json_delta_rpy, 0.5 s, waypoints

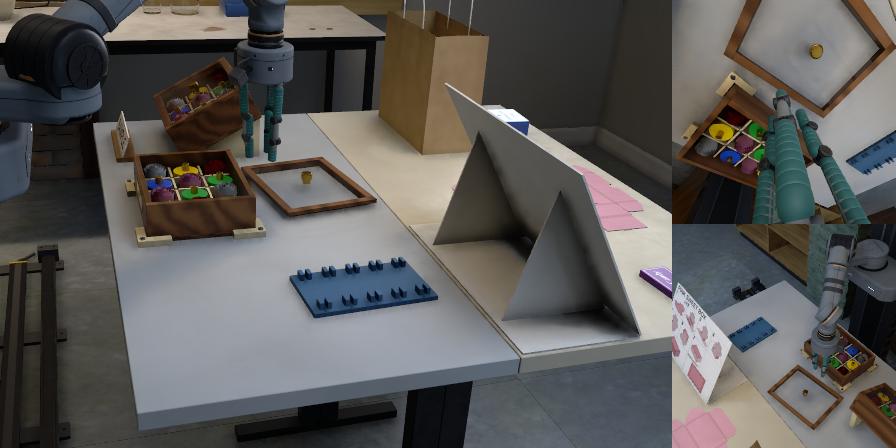R 555 244 893, 0 1 -100, 100 -4 0, 36. Base. Camera 231 -1197 1435, 28 86 -42, 96 -29 5

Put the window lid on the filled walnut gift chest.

{"arm": {"position": {"x": 83.2, "y": 16.2, "z": -22.7}, "rotation": {"roll": -0.3, "pitch": -0.4, "yaw": 0.4}}}
